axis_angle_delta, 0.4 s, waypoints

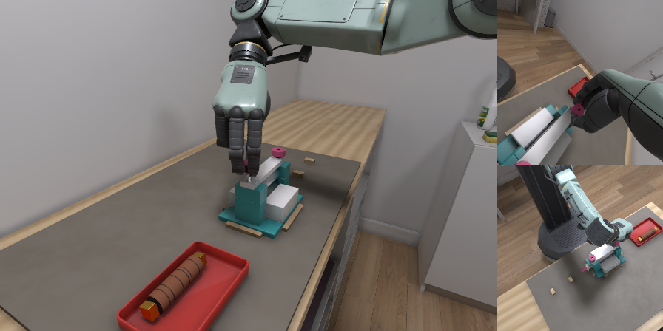R 722 14 141, 1 0 -100, -28 96 0, 21, tips 20 35 148, 31 76 150, 8 75 150, -13 51 68. Camera 522 415 334, 41 -82 -41, -89 -46 2

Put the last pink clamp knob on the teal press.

position: -0.3 0.1 -0.1; rotation: -0.01 0.17 0.99 3.0; gripper: 0.6; thumb: 0.0 0.9 -0.2; index: -0.1 -0.4 -0.1; middle: -0.1 -0.7 -0.3; ring: 0.0 0.0 0.0
